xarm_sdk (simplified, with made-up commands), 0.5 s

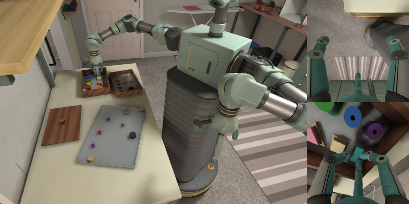R 293 -699 37, -1 -3 -100, -47 -88 3, 14, tips 0 -21 147, 12 7 145, -8 8 148. L 364 268 240, 0 0 -100, 0 -100 0, 142, tips 0 82 147, 71 -41 147, -71 -41 147. Base. Camera 802 388 764, -53 -53 -66, -72 69 3
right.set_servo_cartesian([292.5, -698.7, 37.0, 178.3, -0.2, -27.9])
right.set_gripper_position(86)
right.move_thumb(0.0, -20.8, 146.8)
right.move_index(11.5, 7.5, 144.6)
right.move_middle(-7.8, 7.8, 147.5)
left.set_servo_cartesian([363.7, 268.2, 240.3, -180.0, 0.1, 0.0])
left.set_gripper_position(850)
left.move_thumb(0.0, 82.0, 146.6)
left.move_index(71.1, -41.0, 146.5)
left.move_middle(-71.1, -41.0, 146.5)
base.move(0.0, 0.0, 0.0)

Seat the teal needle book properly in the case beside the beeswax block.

right.set_servo_cartesian([288.3, -697.4, 35.7, 178.3, -0.1, -30.1])
right.set_gripper_position(1)
right.move_thumb(0.0, -9.0, 142.0)
right.move_index(8.1, 3.8, 142.7)
right.move_middle(1.8, -6.0, 139.7)
left.set_servo_cartesian([363.5, 268.3, 240.4, -180.0, 0.1, 0.0])
base.move(-0.1, 0.0, 0.0)
